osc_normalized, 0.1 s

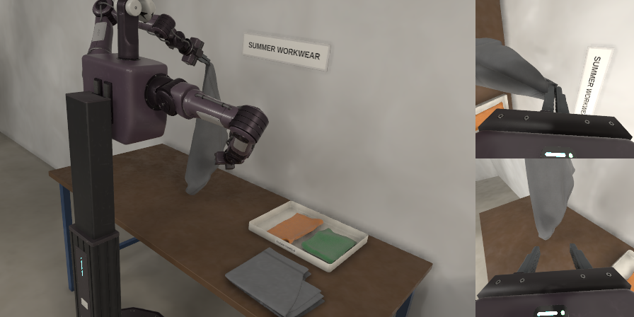R 402 -169 1112, 47 70 -53, 83 -56 0, 60. L 537 93 1484, 88 -3 -47, 47 -2 88, 3. Base. Camera -802 -1220 1757, 72 59 -36, 65 -75 8

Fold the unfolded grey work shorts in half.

[0.000, 0.000, 0.000, 0.000, 0.000, 0.000, -0.09, 0.000, 0.000, 0.000, 0.000, 0.000, 0.000, 0.91, 0.000, 0.000, 0.000]
